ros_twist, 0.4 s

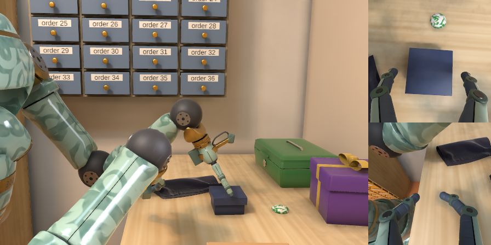R 305 57 72, -11 77 -63, 99 14 0, 26, tips 0 -18 96, 0 18 97. L 477 121 58, 50 0 -87, 1 -100 0, 83, tips 0 48 97, 0 -47 97. Camera 346 -538 299, 6 99 -16, 100 -6 1

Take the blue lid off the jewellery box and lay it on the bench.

right_twist: {linear: {x: 0.000, y: 0.000, z: 0.000}, angular: {x: 0.00, y: 0.00, z: 0.00}}
right_gripper: {position: 0.026}
right_thumb: {thumb_x: 0.000, thumb_y: 0.000, thumb_z: 0.000}
right_index: {index_x: 0.000, index_y: 0.000, index_z: 0.000}
left_twist: {linear: {x: 0.003, y: -0.001, z: -0.044}, angular: {x: 0.00, y: 0.00, z: 0.00}}
left_gripper: {position: 0.083}
left_thumb: {thumb_x: 0.000, thumb_y: 0.000, thumb_z: 0.000}
left_index: {index_x: 0.000, index_y: 0.000, index_z: 0.000}
